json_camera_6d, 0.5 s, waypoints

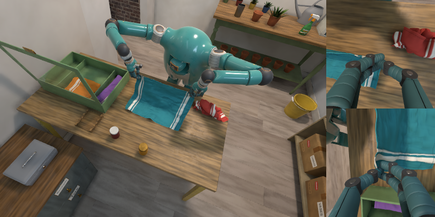R -176 -226 1167, 23 48 85, -32 86 -40, 0, tips 0 -2 144, 12 6 147, -12 1 146. L 207 -88 1114, -14 36 92, 94 34 1, 0, tips 0 1 142, 12 0 144, -12 -6 147. Base. Camera 1021, 9 -57 -81
{"right": {"position": [-0.176, -0.226, 1.167], "rotation": [0.918, 0.181, -0.353, -0.323, 0.859, -0.398], "gripper": 0.000, "thumb": [0.000, -0.002, 0.144], "index": [0.012, 0.006, 0.147], "middle": [-0.012, 0.001, 0.146]}, "left": {"position": [0.207, -0.088, 1.114], "rotation": [0.312, -0.868, 0.385, 0.940, 0.342, 0.009], "gripper": 0.000, "thumb": [0.000, 0.001, 0.142], "index": [0.012, 0.000, 0.144], "middle": [-0.012, -0.006, 0.147]}, "base": [0.000, 0.000, 0.000]}

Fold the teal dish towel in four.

{"right": {"position": [-0.176, -0.224, 1.168], "rotation": [0.917, 0.182, -0.354, -0.323, 0.860, -0.394], "gripper": 0.000, "thumb": [0.000, 0.018, 0.133], "index": [0.012, -0.011, 0.138], "middle": [-0.012, -0.015, 0.138]}, "left": {"position": [0.207, -0.087, 1.114], "rotation": [0.312, -0.870, 0.382, 0.940, 0.341, 0.008], "gripper": 0.000, "thumb": [0.000, -0.011, 0.135], "index": [0.012, 0.009, 0.139], "middle": [-0.012, 0.010, 0.138]}, "base": [0.000, 0.000, 0.000]}
